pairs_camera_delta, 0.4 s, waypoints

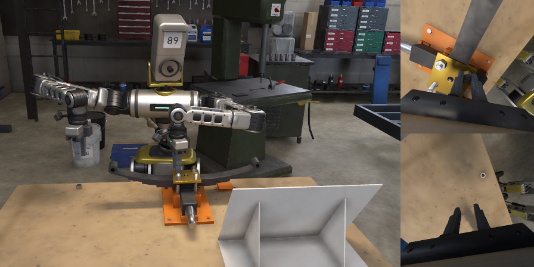R -434 77 1367, -4 94 33, 13 -32 94, 30. L -86 125 1401, -3 94 34, -36 -32 87, 18. Base. Camera 720, 3 -94 -33

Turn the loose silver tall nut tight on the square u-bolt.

R: position x=+0 y=+0 z=+0 | L: position x=-1 y=+0 z=-1 rotation rx=-0.3 ry=-0.1 rz=+0.4 grip=+11 | base forward=+0 left=+0 turn_left=+0.0
